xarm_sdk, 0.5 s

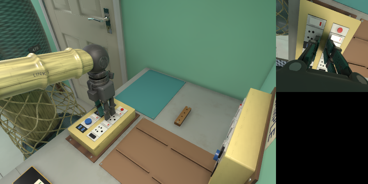R 623 -117 849, 0 0 -100, 97 -26 0, 22. Camera 924 -485 1321, -31 70 -64, 93 37 -4
arm.set_servo_cartesian([623.3, -117.0, 849.4, 180.0, 0.1, 75.0])
arm.set_gripper_position(167)

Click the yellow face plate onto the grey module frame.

arm.set_servo_cartesian([618.9, -132.9, 861.5, 180.0, 0.1, 75.1])
arm.set_gripper_position(473)
